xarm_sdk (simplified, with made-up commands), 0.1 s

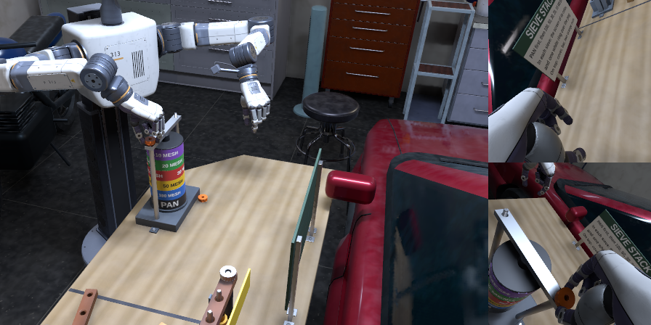R 590 -214 295, 0 0 -100, 56 83 0, 12, tips 15 27 125, 16 65 126, 6 43 74, -10 40 65, -21 39 59. L 583 160 208, 0 0 -100, -95 32 0, 23, tips 15 -21 124, 15 -73 125, 7 -43 74, -10 -40 66, -21 -39 60. Base. Camera 1562 -799 917, -61 59 -53, 68 73 3
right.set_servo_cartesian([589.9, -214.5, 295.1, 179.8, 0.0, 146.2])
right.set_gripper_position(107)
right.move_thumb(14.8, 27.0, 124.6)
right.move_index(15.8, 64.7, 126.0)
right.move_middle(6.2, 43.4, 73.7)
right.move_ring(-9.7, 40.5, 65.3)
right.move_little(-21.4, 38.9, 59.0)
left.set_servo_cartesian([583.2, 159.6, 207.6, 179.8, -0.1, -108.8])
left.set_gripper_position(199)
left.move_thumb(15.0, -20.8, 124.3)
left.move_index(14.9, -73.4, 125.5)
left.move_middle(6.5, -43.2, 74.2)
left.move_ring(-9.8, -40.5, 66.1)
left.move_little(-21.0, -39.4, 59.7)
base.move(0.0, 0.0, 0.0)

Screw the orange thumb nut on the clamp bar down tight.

right.set_servo_cartesian([589.2, -215.2, 295.5, 179.9, 0.0, 130.4])
right.set_gripper_position(0)
right.move_thumb(20.6, 67.6, 104.9)
right.move_index(23.0, 25.4, 104.1)
right.move_middle(6.1, 43.3, 71.1)
right.move_ring(-9.7, 40.5, 62.8)
right.move_little(-20.4, 38.9, 56.5)
left.set_servo_cartesian([582.7, 159.5, 208.1, 179.8, 0.0, -108.8])
left.set_gripper_position(198)
left.move_thumb(15.0, -20.2, 124.3)
left.move_index(14.9, -73.3, 125.5)
left.move_middle(6.5, -43.3, 74.5)
left.move_ring(-9.8, -40.2, 65.4)
left.move_little(-20.7, -39.4, 59.7)
base.move(0.1, -0.2, 0.0)
